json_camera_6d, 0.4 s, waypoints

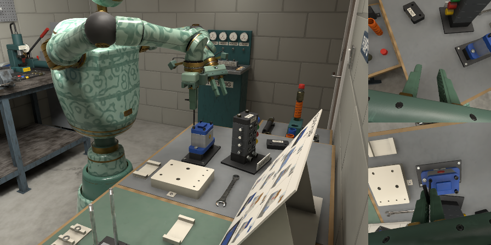R 32 -59 1015, 1 93 35, 34 -34 88, 4. L 157 -127 1264, 30 94 -17, -85 19 -49, 30. Base. Camera 506, 0 -93 -35
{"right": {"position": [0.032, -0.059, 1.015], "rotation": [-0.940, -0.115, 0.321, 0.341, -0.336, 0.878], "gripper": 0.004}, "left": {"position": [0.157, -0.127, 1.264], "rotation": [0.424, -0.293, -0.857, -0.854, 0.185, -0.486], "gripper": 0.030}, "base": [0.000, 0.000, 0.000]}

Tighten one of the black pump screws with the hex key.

{"right": {"position": [0.032, -0.058, 1.013], "rotation": [-0.842, 0.200, -0.501, -0.539, -0.294, 0.789], "gripper": 0.000}, "left": {"position": [0.157, -0.127, 1.264], "rotation": [0.424, -0.293, -0.857, -0.854, 0.185, -0.486], "gripper": 0.030}, "base": [0.000, 0.000, 0.001]}
